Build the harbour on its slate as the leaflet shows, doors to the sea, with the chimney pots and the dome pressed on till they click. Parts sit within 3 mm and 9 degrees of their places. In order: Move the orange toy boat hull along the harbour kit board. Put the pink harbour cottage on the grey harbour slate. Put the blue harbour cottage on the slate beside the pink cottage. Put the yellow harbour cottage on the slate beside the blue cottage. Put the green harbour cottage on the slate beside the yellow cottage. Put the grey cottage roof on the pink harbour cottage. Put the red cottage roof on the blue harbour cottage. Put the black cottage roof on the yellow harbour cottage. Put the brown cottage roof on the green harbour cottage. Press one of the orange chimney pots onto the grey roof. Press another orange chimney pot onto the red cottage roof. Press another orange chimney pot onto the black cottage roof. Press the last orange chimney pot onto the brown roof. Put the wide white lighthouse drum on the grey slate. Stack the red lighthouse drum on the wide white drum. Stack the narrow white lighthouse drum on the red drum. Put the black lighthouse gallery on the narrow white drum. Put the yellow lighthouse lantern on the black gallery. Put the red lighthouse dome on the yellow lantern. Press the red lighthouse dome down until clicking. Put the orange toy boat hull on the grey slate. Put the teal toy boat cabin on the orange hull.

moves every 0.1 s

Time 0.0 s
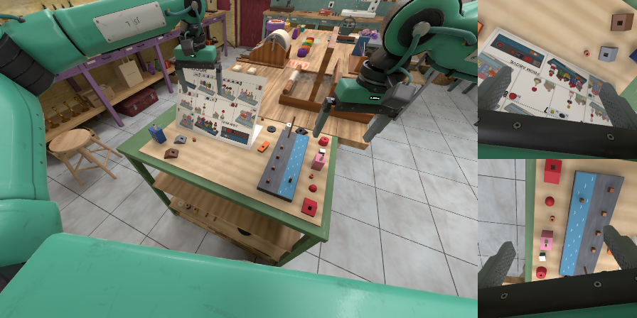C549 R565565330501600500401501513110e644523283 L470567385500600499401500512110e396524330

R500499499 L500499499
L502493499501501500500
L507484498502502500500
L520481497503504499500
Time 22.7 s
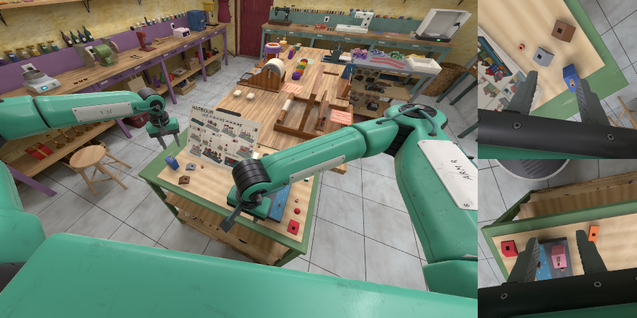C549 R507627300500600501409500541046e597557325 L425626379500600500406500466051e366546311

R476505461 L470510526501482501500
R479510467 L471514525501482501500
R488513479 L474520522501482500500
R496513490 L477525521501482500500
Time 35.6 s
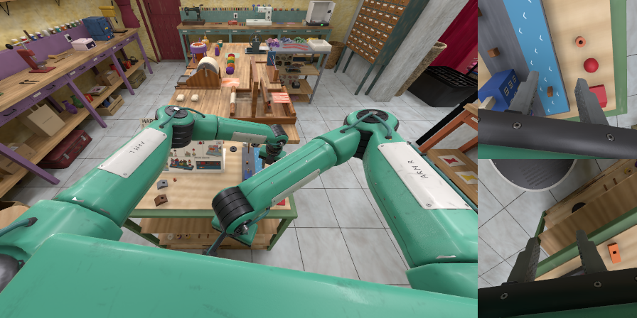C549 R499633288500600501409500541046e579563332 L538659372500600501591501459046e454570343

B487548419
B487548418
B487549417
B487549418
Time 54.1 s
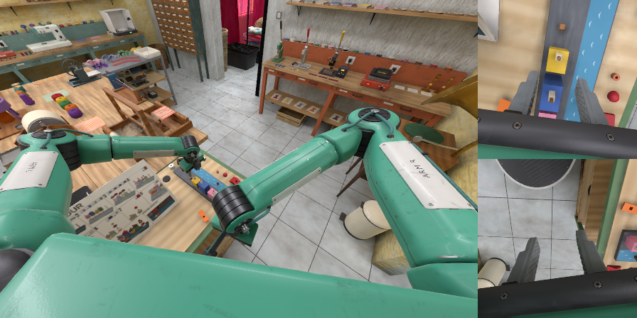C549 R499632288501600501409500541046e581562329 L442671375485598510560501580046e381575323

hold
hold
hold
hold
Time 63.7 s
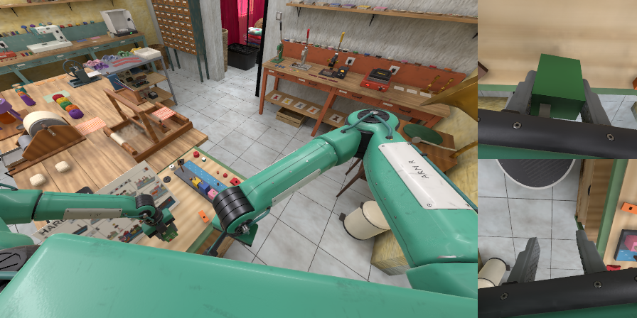C549 R499633288501600501409500541046e581563329 L424693304517597482573500569049e352577285

L501501499
hold
hold
L501506499
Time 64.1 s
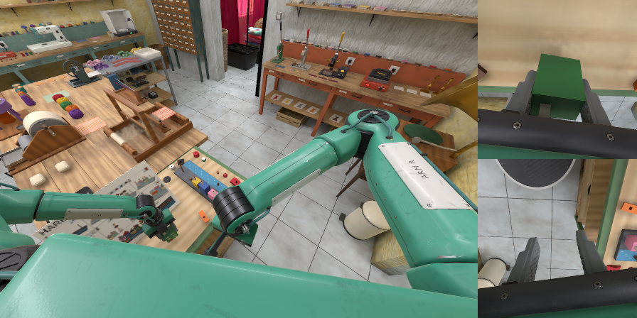C549 R499633288501600501409500541046e581563329 L424694304517597482573500569049e352577285

L501514499
L501518499
L501516499501500499500
L501512499
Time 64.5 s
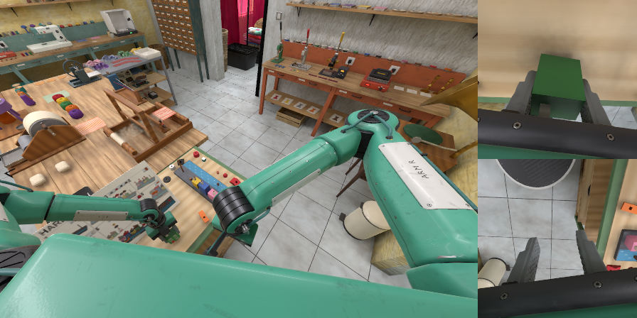C549 R499633288501600500409500541046e581563329 L424702304518597482573499568049e355581287

L500509499
L500507499
L501505499
hold
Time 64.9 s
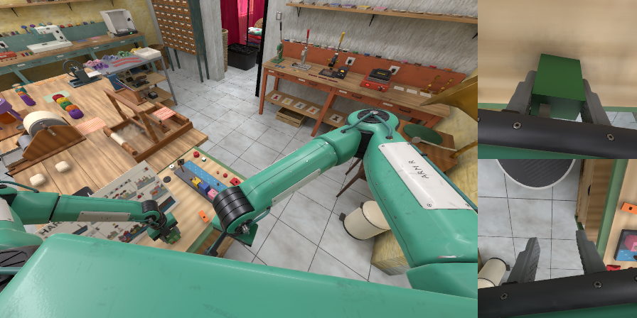C549 R499633288501600501409500541046e581563329 L424704304518597482573499568049e356583288

hold
L501501499500500500510
hold
hold
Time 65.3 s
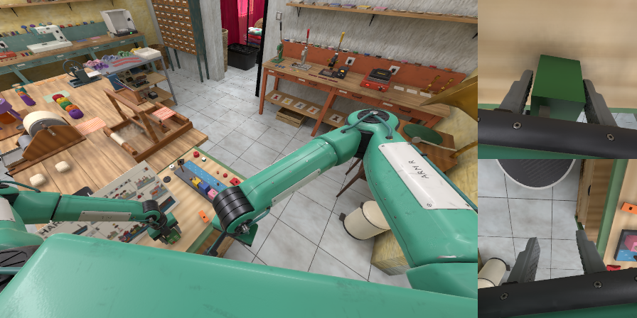C549 R499633288501600500409500541046e581563329 L424705304518597481573500568059e356584289

hold
hold
hold
L501488499
L500475499501500500500e493485495
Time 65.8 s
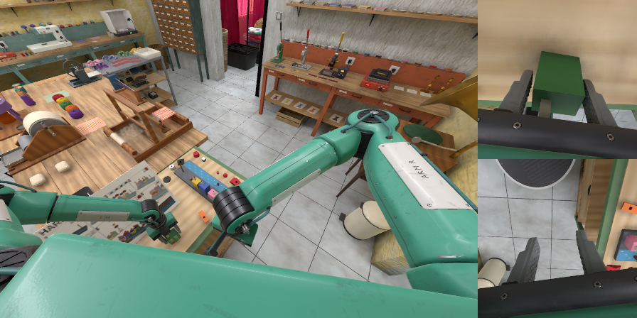C549 R499633288501600500409500541046e581563329 L424701304518597482573499568059e355583288

L496464500502500502500e488477489
L490459501504500503500e485474481
L473469503506500506500
L457485506508500508500
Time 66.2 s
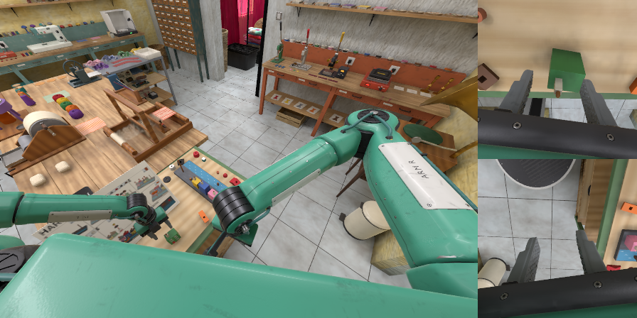C549 R499633288500600500409500541046e581563329 L415688305511599489573499568059e349572280

L452496507509500509500
L457502507508499508500
L470505505506499506500
L483507503504500504500
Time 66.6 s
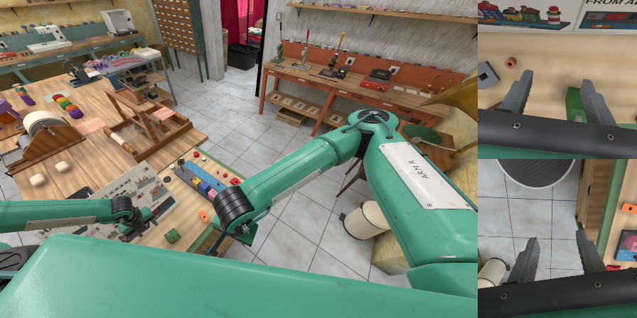C549 R499633289501600501409500541046e581563329 L399689308501600499573499569059e346567272

L494505501
L500501499501500501500
hold
hold
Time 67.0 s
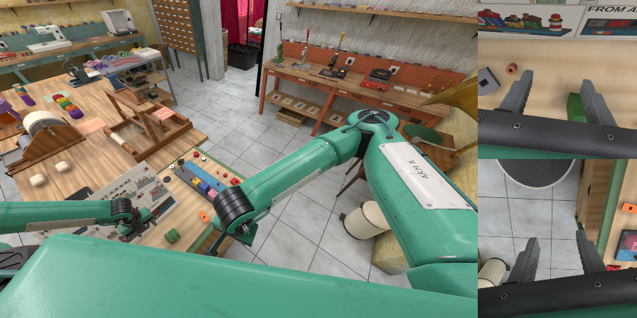C549 R499633288500600501409500541046e581563329 L398690308500600501573499569059e346567272

hold
B500499505
B501498513
B502497523
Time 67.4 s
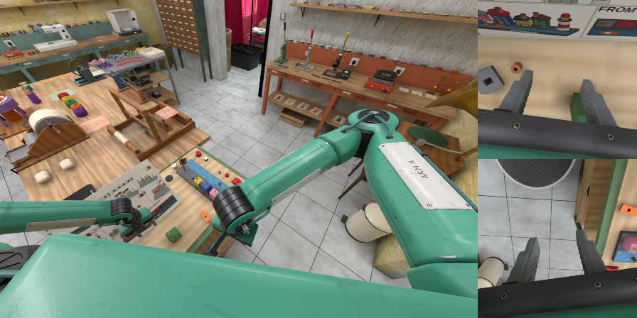C549 R499633288500600501409500541046e582563328 L398690308500600500573500569059e346567273

B502497532
L500499499 B502496540
B503494548
B504493556
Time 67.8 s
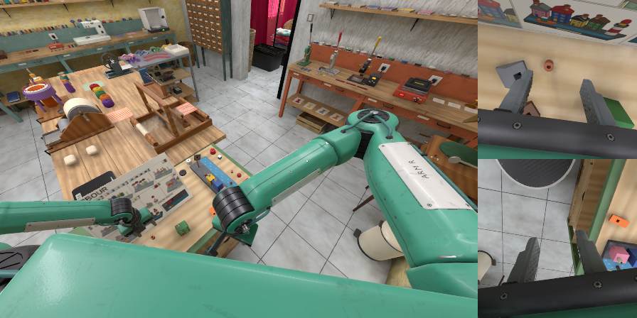C549 R499633288501600500409500541046e581563329 L398690308500600500573500569059e346567272

B505493563
B505492569
B505491573
B506491577
